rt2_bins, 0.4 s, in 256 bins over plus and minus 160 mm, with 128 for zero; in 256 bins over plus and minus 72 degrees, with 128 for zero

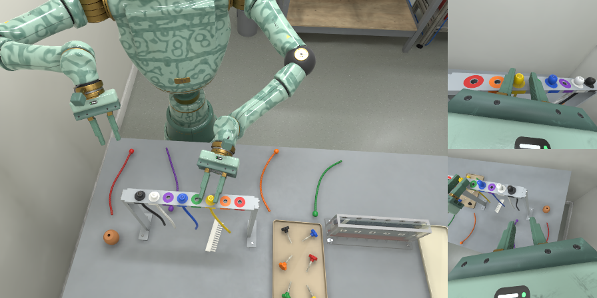R 481 -200 426, 58 13 -81, 22 -98 1, 30. L 652 47 338, 89 -40 -21, -41 -91 0, 30. Base. Camera 960 49 1109, -51 7 -86, 14 99 0

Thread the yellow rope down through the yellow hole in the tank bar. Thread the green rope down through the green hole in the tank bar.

0 128 128 128 128 128 128 185 110 136 133 128 129 128 185 128 128 128
